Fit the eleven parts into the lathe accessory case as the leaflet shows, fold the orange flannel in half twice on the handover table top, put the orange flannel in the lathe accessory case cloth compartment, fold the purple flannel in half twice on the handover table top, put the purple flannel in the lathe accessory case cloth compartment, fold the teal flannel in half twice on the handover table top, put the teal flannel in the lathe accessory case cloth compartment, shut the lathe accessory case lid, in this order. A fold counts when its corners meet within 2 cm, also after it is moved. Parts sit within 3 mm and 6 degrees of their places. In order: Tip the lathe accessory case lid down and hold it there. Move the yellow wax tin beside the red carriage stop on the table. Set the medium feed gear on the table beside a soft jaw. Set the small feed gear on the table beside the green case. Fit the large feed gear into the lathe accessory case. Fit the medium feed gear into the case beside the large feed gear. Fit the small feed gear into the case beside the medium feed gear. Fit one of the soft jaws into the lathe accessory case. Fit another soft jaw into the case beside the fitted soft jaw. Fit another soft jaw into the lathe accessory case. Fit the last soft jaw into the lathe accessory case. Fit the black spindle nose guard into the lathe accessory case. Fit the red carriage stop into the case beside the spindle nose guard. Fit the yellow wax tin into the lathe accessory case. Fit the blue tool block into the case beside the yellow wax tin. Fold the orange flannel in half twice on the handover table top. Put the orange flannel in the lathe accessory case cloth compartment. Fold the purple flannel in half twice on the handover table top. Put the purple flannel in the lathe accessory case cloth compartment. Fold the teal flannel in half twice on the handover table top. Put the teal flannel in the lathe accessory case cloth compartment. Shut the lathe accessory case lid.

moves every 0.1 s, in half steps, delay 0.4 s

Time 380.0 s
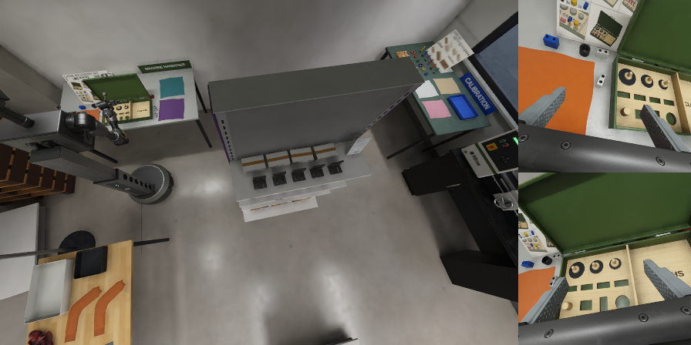C572 R152865543468564570594513531110e194867441 L075875515500570572599489511110e079869405

Le489500500 B500500500
Le470500500
Le456500502
Le452498504
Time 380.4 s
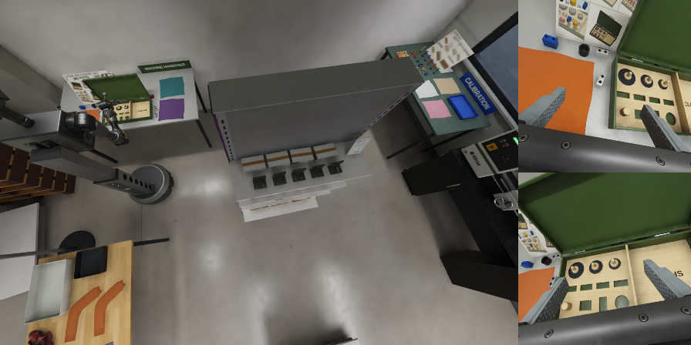C572 R153865543468564570594513531110e194867440 L075875515500570572599489511110e078869405

R516504494499502499497 L504496504501504499497e490498507
R552514482493504495500 L516490512507514496500e569500516
R568520476492504494500 L524492511509516495500e604498521
R546516482e484502482 L518498502504510496500e570498514
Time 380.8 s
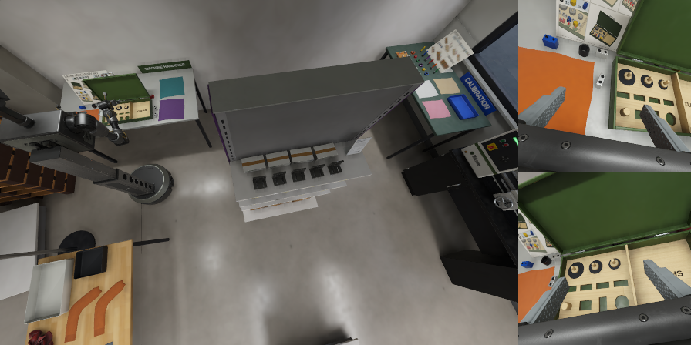C572 R153865543468564570594513531110e194868440 L075875515500570572599489511110e073869405

Re540506514
Re558506525 L499500501
Re547502525
Re548498529
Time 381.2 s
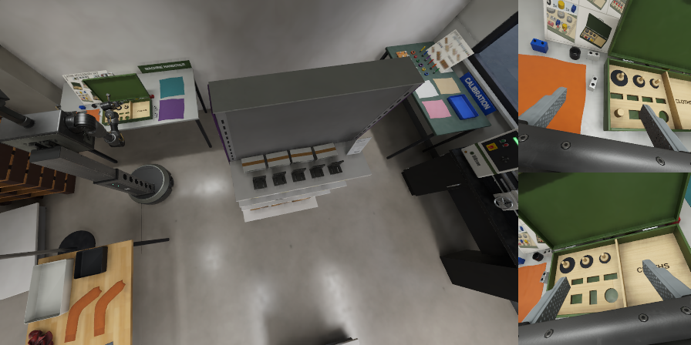C572 R162868540471567569595511528107e187867435 L078874517507566574599486503107e081869408

Re550496533
Re555494536
Re558490539
Re565486544
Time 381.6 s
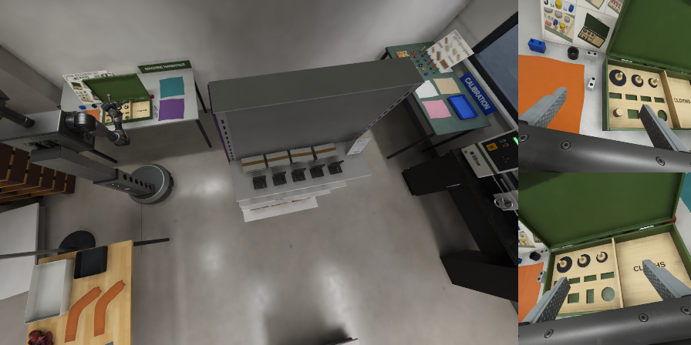C572 R163868540472567569595511528107e196868439 L078874517507567574599486503107e084868409

Re569480545
Re573474550
Re574466554
Re577458557
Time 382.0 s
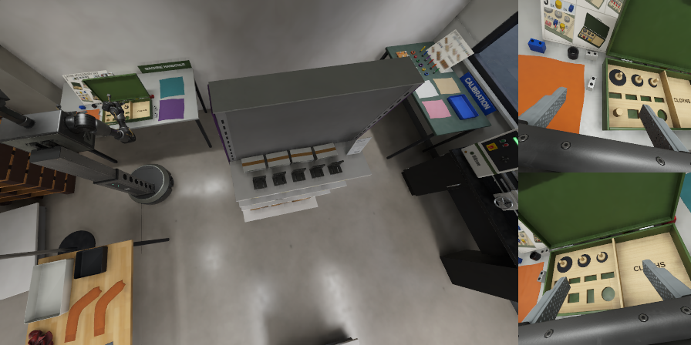C572 R163868539472567569595511528107e209867446 L078874517507567574599486503107e084869409

Re573452558
Re568446559
Re564440561
R512504495497500500497e560438556 L503498503503504500496
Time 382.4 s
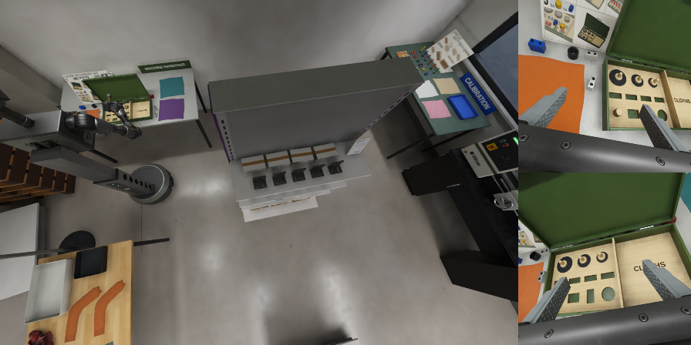C572 R162868539472567569595511528107e224862456 L078874517507567574599486503107e084869409

R546516482493504495500e557450529 L512494508507512496500
R578526472490506493494e555466501 L523490514510518493493e523492533
R593532466488506490500 L530488515512522492500e507494534
R598532464486506491497 L530488515513524493497e485498528
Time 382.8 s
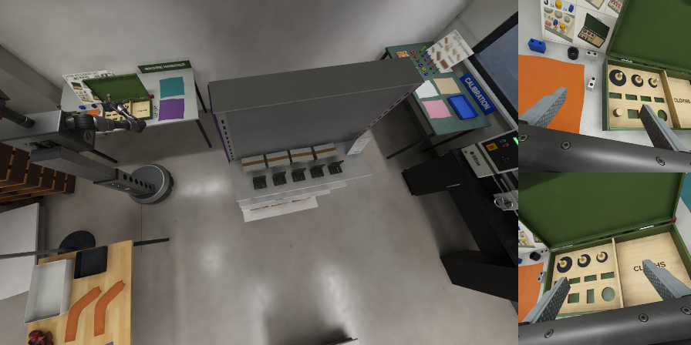C572 R162868539472567569595511528107e238851468 L078874517507567574599486503107e084869409

R596530466486508491500 L529490514513524493500
R593530466488508490497 L526490514512524492496
R593532466488508490500 L526488514512524492500
R596532466489506491497 L528486515513524493497e461498514
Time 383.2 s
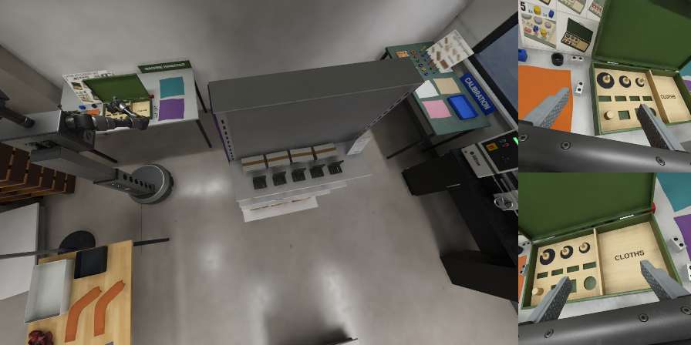C572 R178873534479573565597507523098e250843471 L083871520520560578598482489097e086867414

R598530464489506491500 L529488514513524493500e460498510
R595528464489508491496 L528488512513522493497e458498511
R595530464488508490500 L528486512512522492500e464496514
R593530466488508490497 L526488514512524492496e464494517
